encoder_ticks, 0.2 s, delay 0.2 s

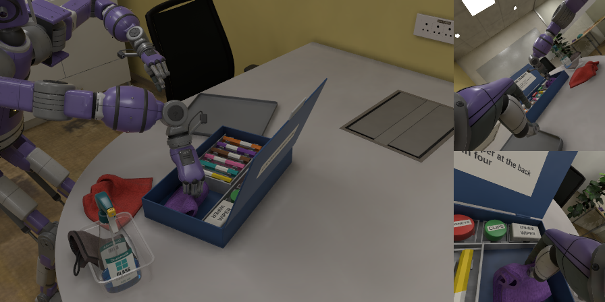R joints 126 9 -117 43 81 -72 89, 714 -144 62, -8 9 -99, 65 -75 -13, 0, tips 4 39 123, 17 53 124, 6 45 63, -10 43 56. L joints 105 103 -90 132 144 -10 -72, 434 255 153, 44 -31 -84, -60 60 -53, 22, tips 15 -21 124, 15 -72 125, 6 -44 75, -10 -40 66. Torso joints 320. Base. Camera 1138 -1020 847, -29 78 -56, 95 32 -4
3483,2147,719,2540,2965,1233,3065,0,4,39,123,17,53,124,6,45,63,-10,43,56,3237,3221,1025,3553,3692,1932,1233,22,15,-21,124,15,-72,125,6,-44,75,-10,-40,66,320,0,0,2048

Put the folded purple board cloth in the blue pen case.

3453,2143,710,2534,2927,1276,3100,0,16,54,118,19,41,119,6,45,63,-10,42,56,3238,3221,1024,3552,3692,1931,1232,21,15,-22,124,15,-72,125,6,-44,75,-10,-40,66,320,0,0,2048
